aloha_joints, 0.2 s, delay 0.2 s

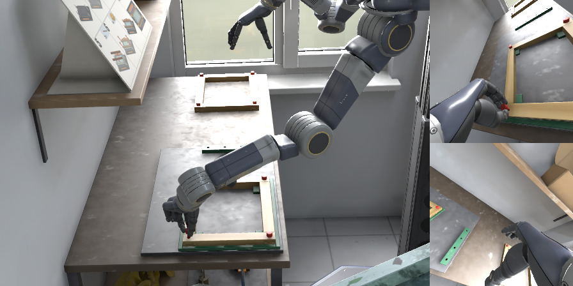R joints 64 54 -68 126 42 -98 37, 432 -230 339, 0 0 -100, 100 0 0, 96, tips 15 -12 123, 21 106 124, 4 106 125, -13 107 122, -28 104 102. L joints 30 45 3 32 36 -79 -96, 556 364 65, 0 0 -100, -56 83 0, 7, tips 15 -35 124, 23 -58 125, 6 -56 125, -10 -43 56, -22 -41 51. Torso joints 725. Base. Camera 285 1625 1049, 13 -86 -50, -99 -12 -5
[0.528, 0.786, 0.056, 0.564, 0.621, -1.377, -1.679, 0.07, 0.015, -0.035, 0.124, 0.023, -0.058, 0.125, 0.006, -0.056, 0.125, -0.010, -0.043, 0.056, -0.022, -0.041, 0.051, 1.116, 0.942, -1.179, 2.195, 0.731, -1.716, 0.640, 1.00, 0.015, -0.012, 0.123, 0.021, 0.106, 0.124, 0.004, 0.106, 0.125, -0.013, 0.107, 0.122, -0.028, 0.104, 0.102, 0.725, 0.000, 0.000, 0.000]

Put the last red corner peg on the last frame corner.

[0.529, 0.792, 0.058, 0.535, 0.622, -1.359, -1.693, 0.00, 0.017, -0.050, 0.118, 0.022, -0.048, 0.121, 0.006, -0.050, 0.122, -0.010, -0.043, 0.056, -0.022, -0.041, 0.051, 1.114, 0.943, -1.179, 2.192, 0.730, -1.715, 0.640, 1.00, 0.015, -0.012, 0.123, 0.021, 0.106, 0.124, 0.004, 0.106, 0.125, -0.013, 0.107, 0.122, -0.028, 0.104, 0.102, 0.725, 0.000, 0.000, 0.000]
